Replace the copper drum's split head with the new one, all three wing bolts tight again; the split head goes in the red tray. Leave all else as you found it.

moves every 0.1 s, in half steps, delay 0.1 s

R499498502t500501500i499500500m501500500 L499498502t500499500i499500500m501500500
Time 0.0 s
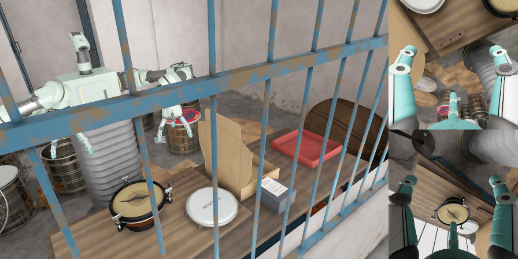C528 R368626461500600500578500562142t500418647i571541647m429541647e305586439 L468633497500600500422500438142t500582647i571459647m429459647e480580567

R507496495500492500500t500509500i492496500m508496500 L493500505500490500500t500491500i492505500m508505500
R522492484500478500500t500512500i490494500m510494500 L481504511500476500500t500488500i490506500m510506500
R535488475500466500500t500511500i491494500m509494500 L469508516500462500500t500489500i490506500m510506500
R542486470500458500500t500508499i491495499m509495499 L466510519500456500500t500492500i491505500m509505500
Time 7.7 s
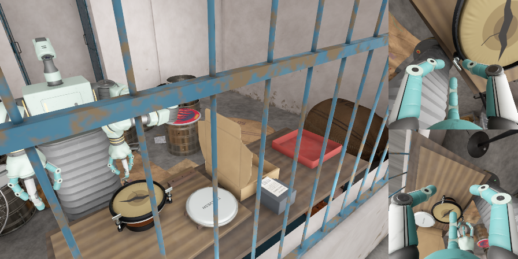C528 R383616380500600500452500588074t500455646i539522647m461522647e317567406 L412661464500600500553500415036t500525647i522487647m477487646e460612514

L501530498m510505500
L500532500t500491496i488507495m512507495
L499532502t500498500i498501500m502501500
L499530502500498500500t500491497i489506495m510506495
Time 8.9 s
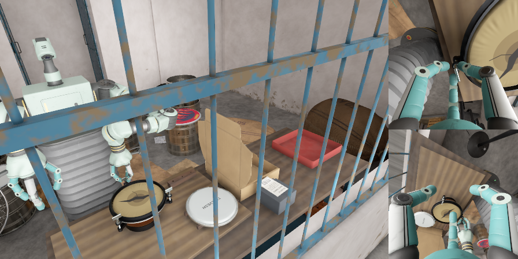C528 R383615380500600500452500588074t500455646i539522647m461522647e317567406 L411670464500600500586500448020t500518647i515491646m484491647e458621515

L496498500500452500500e498498495
L496498500500452500500
L496498500498450499500t500498499
L496496500500450500500t500497499e498498495
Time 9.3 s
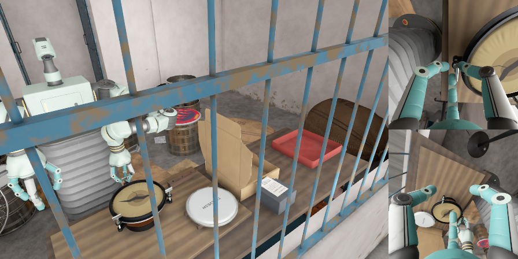C528 R383616380500600500452500588074t500455646i539522647m461522647e317567406 L410670464500600500597500475021t500520648i515491646m487488647e458621514

L496498500500450500500m499504499
L497498501501450498500t500495498m498505500e499492493
L496498503500450500500t500494498m497505500e499498497
L496496503500450500500t500493497m494508500
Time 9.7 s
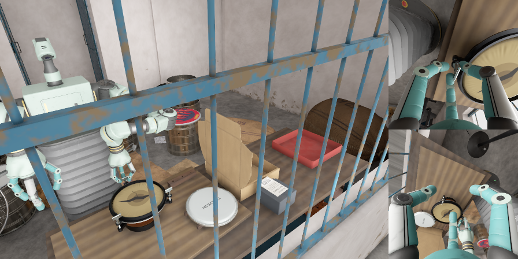C528 R383616379500600500452500588074t500455646i539522647m461522647e317567406 L410670463501600500600499499021t500521648i515491646m491486646e458620513

L496498503500450500500t500492497m493510501e497502496
L495498504500452500500t500491497m491510501e499498497
L496498503500466500500t500491497m491511501
Lt500491497m493509500
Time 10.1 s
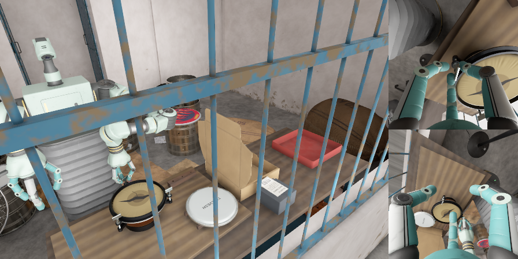C528 R383615380500600500452500588074t500455646i539522647m461522647e317567406 L410670463501600500596499527018t500516647i515491646m483493647e458620513

Lm497506499
L497496501500498500500m499504499
Lt500496498
Lt500497498
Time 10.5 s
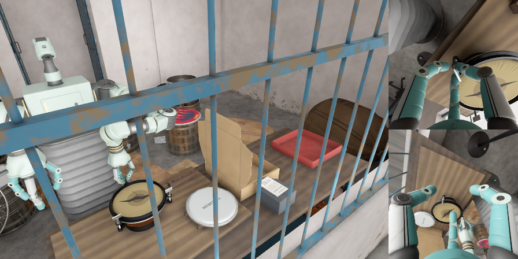C528 R383616380500600500452500588074t500455646i539522647m461522647e317567406 L410670463500600500596500529018t500515646i515491646m482495647e458620513

Lm501503499
Lt500497498m501502499
Lt500507499i507496500m494497500
Lt500513499i510494500m489494499
Lt500514499i509495500m488492499
L499498502t500509501m495493500
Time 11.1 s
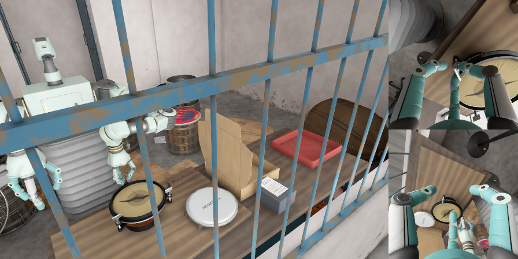C528 R383616380500600500452500588074t500455646i539522647m461522647e317567406 L410669463500600500596500528040t500528645i523486646m473489646e458620513

Lm500495500
Lt500500502m503498501
hold
hold
L496496503m501500500
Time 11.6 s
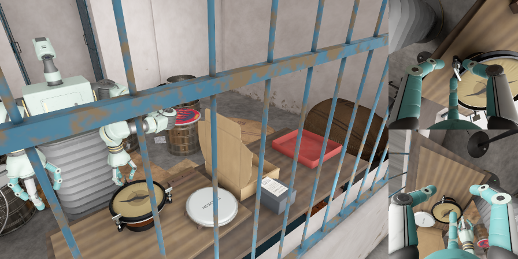C528 R383616380500600500452500588074t500455646i539522647m461522647e317567406 L410669463500600500596500529041t500529647i525486646m475486647e458620513

L492490503
L486486502
L483484503
L479488505500502500500
L479492510500506500500
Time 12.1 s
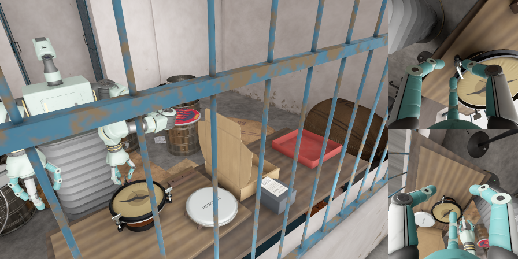C528 R383616380500600500452500588074t500455646i539522647m461522647e317567406 L408668463500600500596500529041t500529647i525486646m475486647e457619511

L474494511500510500500
L469496509500514500500
L465498502500516500500
L464498491500518500500t500497499
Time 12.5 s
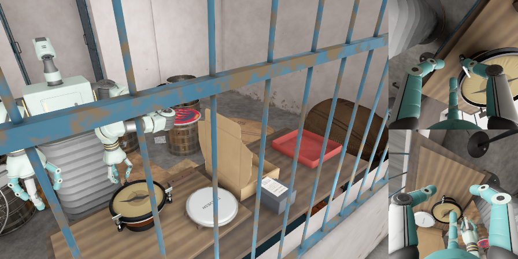C528 R383616380500600500452500588074t500455646i539522647m461522647e317567406 L404667465500600500597500523043t500531648i525486646m475486647e456619509

L472496479500518500500
L484496469500520500500t500496498
L499496466500520500500t500495498
L514498469500520500500
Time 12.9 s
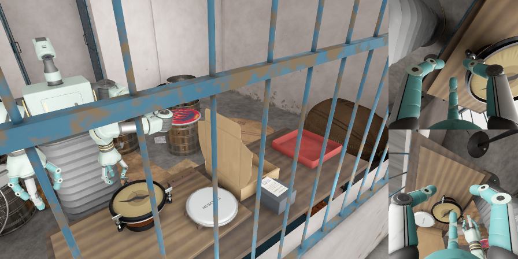C528 R383615380500600500452500588074t500455646i539522647m461522647e317567406 L400667462501600501599499513042t500529647i525486646m475486647e453618504

L525498477499518502500
L534498490499518502500
L538498504498518499500t500502501
L537498519498520499500t500504502
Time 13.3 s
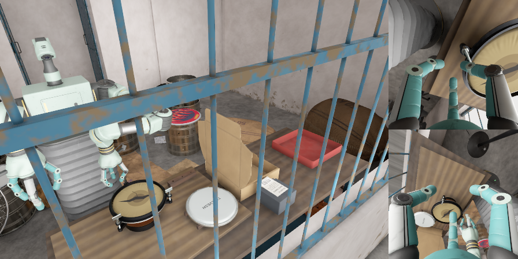C528 R382616379500600500452500588074t500455646i539522647m461522647e317567406 L404667458500600501600500500038t500523645i525486646m475486647e455616506

L528498532500518500500t500506502
L518498543500518500500t500507502
L503498547500518500500t500507502
L490498546500518500500
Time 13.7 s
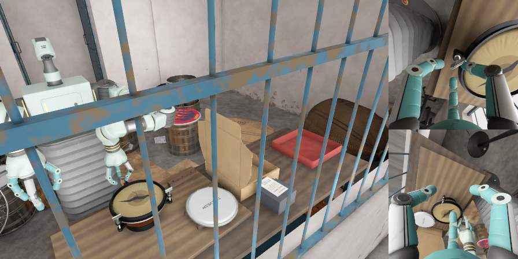C528 R382616379500600500452500588074t500455646i539522647m461522647e317567406 L408667462500600500600500491041t500528646i525486646m475486647e459614511

L476498537500518500500t500502501
L467498526502518501500
L463496510502518501500t500498499
L463496497500518500500t500496499
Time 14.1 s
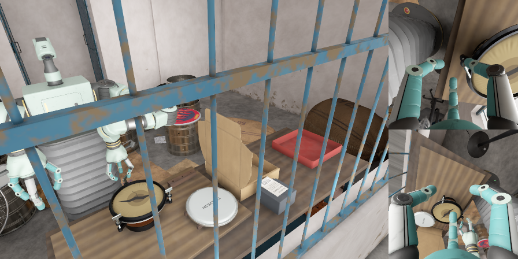C528 R383615380500600500452500588074t500455646i539522647m461522647e317567406 L405667468500600500598500480045t500534648i525486646m475486647e458615511

L470496485500518500500t500494498
L479498476500518500500t500493498
L491496469500520500500t500493498
L505496464498520499500t500495499
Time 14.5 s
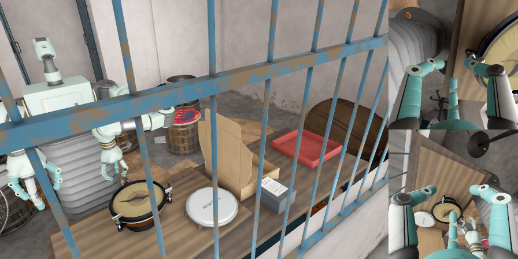C528 R383615380500600500452500588074t500455646i539522647m461522647e317567406 L401667466500600501595500470042t500529646i525486646m475486647e456614506

L518496469498520499500
L531498478500518500500
L539498493500518500500t500503501
L541498507499518502500t500505502
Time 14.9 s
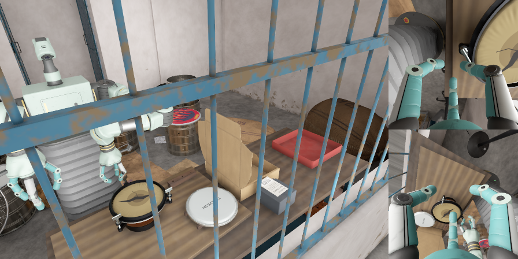C528 R382616380500600500452500588074t500455646i539522647m461522647e317567406 L403667461500600501591500459038t500523645i525486646m475486647e457611507

L536498523498518499500t500506502
L529498535500518500500t500507502
L516498544500518500500t500506502
L503498547500518500500t500505501
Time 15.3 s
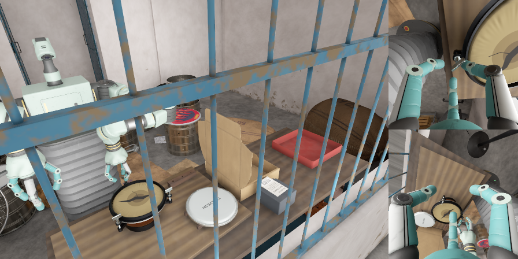C528 R382616379500600500452500588074t500455646i539522647m461522647e317567406 L409667465500600500586500448042t500530647i525486646m475486647e460610513

L487498543500518500500t500502500
L474498534500518500500t500499499
L468496519500518500500t500497499
L463496506500518500500t500495499
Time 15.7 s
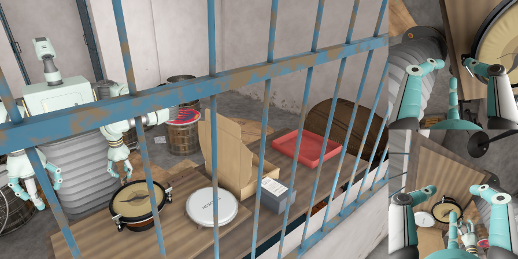C528 R383615380500600500452500588074t500455646i539522647m461522647e317567406 L407667471500600500580500441045t500535648i525486646m475486647e461610514

L466496492500518500500t500493499
L472496479500518500500t500492498
L484496469500518500500t500493498
L496496464500518500500t500496499
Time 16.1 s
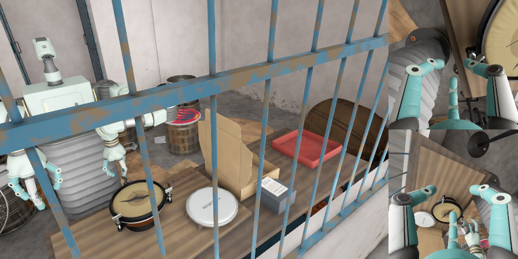C528 R383615380500600500452500588074t500455646i539522647m461522647e317567406 L403667470500600500574500433041t500528646i525486646m475486647e459609509

L511498465500518500500
L525498472500520500500t500502501
L535498484500520500500t500504501
L542498497498518499500t500506502
